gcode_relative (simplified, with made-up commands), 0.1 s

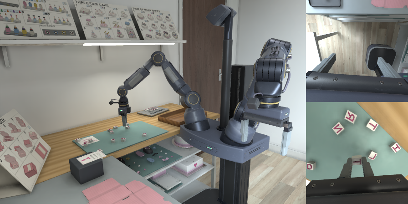R 409 -477 867, 0 0 -100, -66 -75 0, 25. L 421 463 1051, 0 0 -100, 0 -100 0, 110. Base. Camera 1032 763 1339, -56 -80 -23, -81 58 -4

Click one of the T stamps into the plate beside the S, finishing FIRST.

T1 G91 G1 X-18.7 Y-12.1 Z1.9 A0.0 B-0.1 C2.6 S0.0
T2 G91 G1 X-0.3 Y0.0 Z0.1
